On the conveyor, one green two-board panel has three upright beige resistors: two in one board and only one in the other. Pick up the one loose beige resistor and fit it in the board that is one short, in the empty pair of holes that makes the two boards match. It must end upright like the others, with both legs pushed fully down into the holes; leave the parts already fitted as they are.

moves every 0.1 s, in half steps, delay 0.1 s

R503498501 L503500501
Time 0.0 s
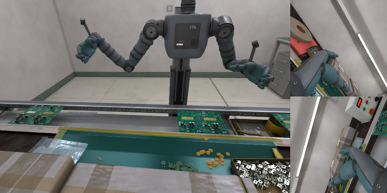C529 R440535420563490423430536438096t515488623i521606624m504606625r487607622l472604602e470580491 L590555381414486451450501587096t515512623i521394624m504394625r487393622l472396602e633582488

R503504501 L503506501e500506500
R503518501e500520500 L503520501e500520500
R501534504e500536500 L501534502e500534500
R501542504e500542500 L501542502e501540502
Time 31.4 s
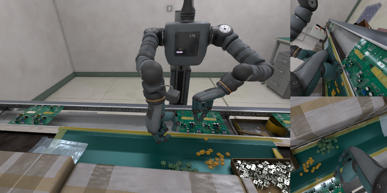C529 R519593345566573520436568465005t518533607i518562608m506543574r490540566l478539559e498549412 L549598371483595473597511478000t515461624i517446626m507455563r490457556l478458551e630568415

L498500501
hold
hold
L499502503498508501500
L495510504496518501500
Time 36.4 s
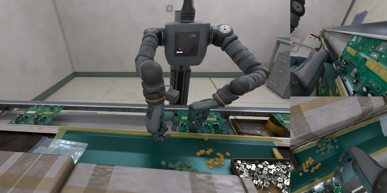C529 R519593346566572520436568465005t518533607i518562608m506543574r490540566l478539559e497550413 L546609372476593474590511458000t515461624i516444626m507455563r490457556l478458551e626572415

L501492502t500503500i500498499
L501492502t500503500i500498499
Lt500504500i499496499
Li499497500m500500502r500501502l500500501
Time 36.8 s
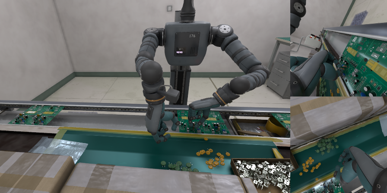C529 R519593346566573520436568465005t518533607i518562608m506543574r490540566l478539559e497550413 L546607372476594474590511458000t515464624i516442625m507455563r490457556l478458551e626571415

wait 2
Lm500500501l500501501
Lt500501501
L501498502
L503498501t499500501i500502500m499501509r500502508l501502507
Lt500496500i501504500
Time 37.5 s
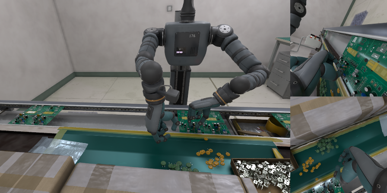C529 R519593346566572520436568465005t518533607i518562608m506543574r490540566l478539559e497550413 L546607372476594474590511458003t515465624i515439625m507456566r490458558l477459553e626571415

Lt500495500
Lt500495500i500505500
Lt500496500i500504500
Lt500495500i500505500
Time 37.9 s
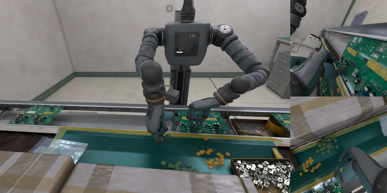C529 R519593346566572520436568465005t518533607i518562608m506543574r490540566l478539559e497550413 L546607372476594474590511458000t515461625i516444626m506457574r490460566l478461560e626571415

Lt500497499i500503499
L501500502t501493497i501507497m500500498r500499498l501499498
Lm500500497r500500497
Lt501492497i501507497l501499497
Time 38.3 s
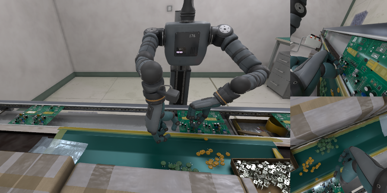C529 R519593346566573520436568465005t518533607i518562608m506543574r490540566l478539559e497550413 L546607372476594474590511458000t515459624i516446625m506457573r490459565l479461559e626571415

L501502502i501506498m500500497r500500497
L501506504m500500497r500500497l500500498
Lt501495499i501505499m500500497l500500498
L501506502t502494498i501506498m500500497r500500497l500500498
